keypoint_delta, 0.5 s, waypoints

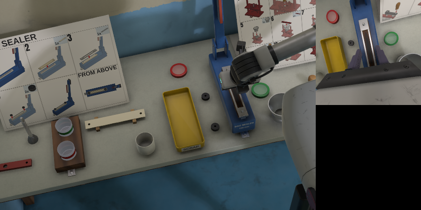R 103 1278 1009, -9 89 44, 98 1 19, 42. Camera 1384, -8 80 59, 99 10 0

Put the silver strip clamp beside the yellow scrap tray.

R500519500539500508460499493
